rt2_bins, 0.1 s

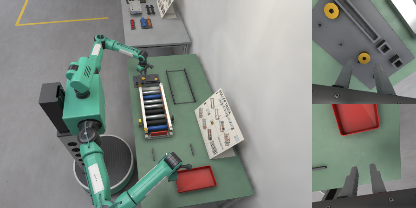R 489 -478 191, 0 0 -100, -2 -100 0, 22. L 469 468 67, 0 0 -100, -82 -58 0, 39. Base. Camera 312 -827 1350, 13 59 -80, 98 -18 3

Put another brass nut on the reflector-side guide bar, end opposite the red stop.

0 128 128 128 128 128 128 203 127 127 121 128 128 128 164 128 128 128
